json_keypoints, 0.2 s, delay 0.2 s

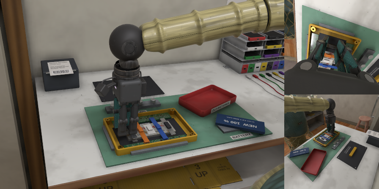R 631 79 46, 0 0 -100, 100 0 0, 29. Camera -31 285 513, 82 -31 -47, -33 -94 5
{"arm": {"points": [631.8, 78.3, 165.9, 606.8, 78.7, 46.0, 655.7, 78.9, 45.8]}}

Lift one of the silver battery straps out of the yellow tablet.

{"arm": {"points": [636.5, 85.0, 174.8, 615.5, 85.3, 54.8, 656.7, 85.5, 54.7]}}
